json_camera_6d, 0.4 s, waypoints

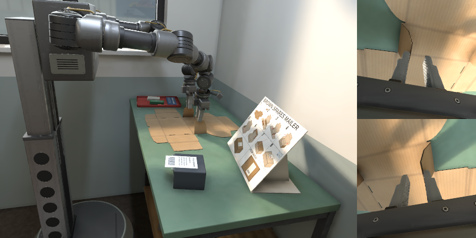R 105 -9 1270, -10 84 54, 24 54 -81, 27. L 62 -75 1422, -1 98 22, 26 22 -94, 26. Base. Camera 1407, 6 -92 -38
{"right": {"position": [0.105, -0.009, 1.270], "rotation": [0.966, -0.047, 0.255, 0.240, 0.542, -0.805], "gripper": 0.027}, "left": {"position": [0.062, -0.075, 1.422], "rotation": [0.966, -0.044, 0.255, 0.258, 0.218, -0.941], "gripper": 0.026}, "base": [0.000, 0.000, 0.000]}

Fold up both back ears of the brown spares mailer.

{"right": {"position": [0.100, 0.010, 1.297], "rotation": [0.965, -0.041, 0.260, 0.208, 0.722, -0.659], "gripper": 0.024}, "left": {"position": [0.065, -0.043, 1.417], "rotation": [0.966, -0.043, 0.256, 0.256, -0.013, -0.967], "gripper": 0.024}, "base": [0.000, 0.000, 0.000]}
